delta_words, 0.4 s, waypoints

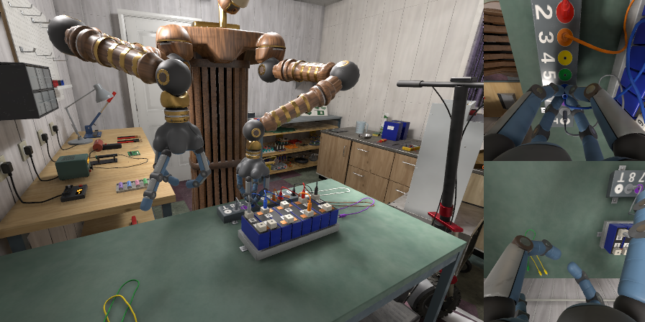R -161 279 590, 0 100 0, 95 0 -32, 24, tips 0 -22 163, 146 0 157, 0 22 163, -146 0 157. L 46 462 862, 0 100 0, 95 0 -32, 11, tips 0 15 180, 14 0 179, 1 -15 180, -17 0 180. Base. Camera 529, 0 33 94, 100 -1 0

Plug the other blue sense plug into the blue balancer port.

R right 0 open 1t500500500m500499500r500500501 L up 40 open 18t500509500i511500500m500490499r492500499
